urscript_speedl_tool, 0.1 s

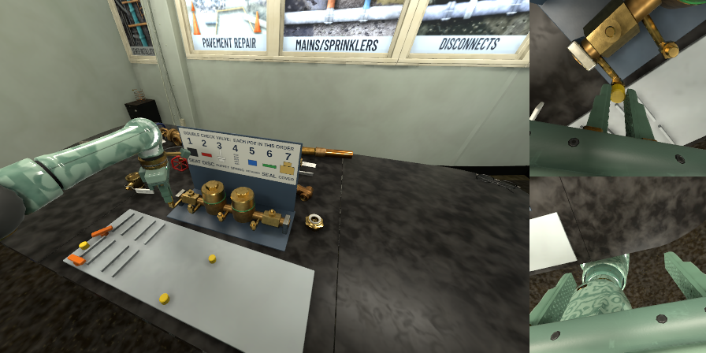R 304 92 94, 1 100 0, 94 0 -35, 110. L -311 407 451, 0 100 -1, 34 -1 -94, 18. Base. Head 6 36. Camera 500, 0 59 81, 100 0 0

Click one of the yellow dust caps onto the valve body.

speedl(in_tool([0.000, 0.000, 0.000, 0.00, 0.00, 0.00]), a=5) # right
rq_move(0) # right
speedl(in_tool([0.002, -0.003, 0.026, 0.00, 0.00, 0.00]), a=5) # left
rq_move(237) # left
set_base([0.000, 0.000, 0.00])
set_head([0.00, 0.00])
